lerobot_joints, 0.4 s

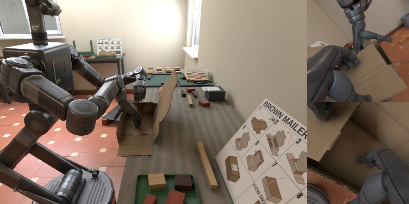R joints 70 28 -81 114 52 -91 84, 394 -31 817, -32 7 -94, 95 0 -32, 96, tips 15 -12 123, 20 102 125, 4 114 123, -13 107 121, -27 103 103. L joints 32 30 -15 95 99 -84 -62, 441 120 869, 0 -50 -86, 0 86 -50, 70, tips 15 -4 124, 21 -90 125, 4 -89 125, -12 -90 122, -27 -90 109. Torso joints 252. Base. Camera 556 -932 1304, -2 92 -39, 100 1 -2
{"right_j1.pos": 70.0, "right_j2.pos": 27.6, "right_j3.pos": -80.9, "right_j4.pos": 113.9, "right_j5.pos": 51.5, "right_j6.pos": -90.8, "right_j7.pos": 84.1, "right_grip.pos": 100, "right_thumb_x.pos": 15.2, "right_thumb_y.pos": -12.2, "right_thumb_z.pos": 122.9, "right_index_x.pos": 20.5, "right_index_y.pos": 101.7, "right_index_z.pos": 125.5, "right_middle_x.pos": 4.1, "right_middle_y.pos": 113.6, "right_middle_z.pos": 123.1, "right_ring_x.pos": -12.7, "right_ring_y.pos": 106.7, "right_ring_z.pos": 121.4, "right_little_x.pos": -27.5, "right_little_y.pos": 103.1, "right_little_z.pos": 102.9, "left_j1.pos": 31.6, "left_j2.pos": 29.6, "left_j3.pos": -15.5, "left_j4.pos": 94.6, "left_j5.pos": 98.5, "left_j6.pos": -84.0, "left_j7.pos": -62.3, "left_grip.pos": 73, "left_thumb_x.pos": 15.2, "left_thumb_y.pos": -4.4, "left_thumb_z.pos": 124.2, "left_index_x.pos": 21.0, "left_index_y.pos": -89.6, "left_index_z.pos": 124.9, "left_middle_x.pos": 3.8, "left_middle_y.pos": -89.3, "left_middle_z.pos": 125.4, "left_ring_x.pos": -12.4, "left_ring_y.pos": -90.3, "left_ring_z.pos": 121.7, "left_little_x.pos": -27.2, "left_little_y.pos": -90.0, "left_little_z.pos": 108.9, "t1.pos": 251.7, "forward.pos": 0.0, "left.pos": 0.0, "turn_left.pos": 0.0}

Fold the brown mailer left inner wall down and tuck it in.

{"right_j1.pos": 69.0, "right_j2.pos": 27.8, "right_j3.pos": -80.8, "right_j4.pos": 111.9, "right_j5.pos": 53.7, "right_j6.pos": -89.7, "right_j7.pos": 82.6, "right_grip.pos": 100, "right_thumb_x.pos": 15.4, "right_thumb_y.pos": -11.4, "right_thumb_z.pos": 123.7, "right_index_x.pos": 20.7, "right_index_y.pos": 105.8, "right_index_z.pos": 123.5, "right_middle_x.pos": 4.3, "right_middle_y.pos": 113.7, "right_middle_z.pos": 125.1, "right_ring_x.pos": -12.8, "right_ring_y.pos": 106.7, "right_ring_z.pos": 121.4, "right_little_x.pos": -27.7, "right_little_y.pos": 104.7, "right_little_z.pos": 102.5, "left_j1.pos": 31.9, "left_j2.pos": 29.6, "left_j3.pos": -15.6, "left_j4.pos": 94.5, "left_j5.pos": 98.4, "left_j6.pos": -84.0, "left_j7.pos": -62.3, "left_grip.pos": 73, "left_thumb_x.pos": 15.0, "left_thumb_y.pos": -4.6, "left_thumb_z.pos": 124.3, "left_index_x.pos": 21.0, "left_index_y.pos": -90.2, "left_index_z.pos": 125.4, "left_middle_x.pos": 4.0, "left_middle_y.pos": -89.4, "left_middle_z.pos": 125.6, "left_ring_x.pos": -12.5, "left_ring_y.pos": -90.9, "left_ring_z.pos": 121.7, "left_little_x.pos": -27.5, "left_little_y.pos": -91.6, "left_little_z.pos": 108.8, "t1.pos": 251.0, "forward.pos": 0.0, "left.pos": 0.0, "turn_left.pos": 0.0}
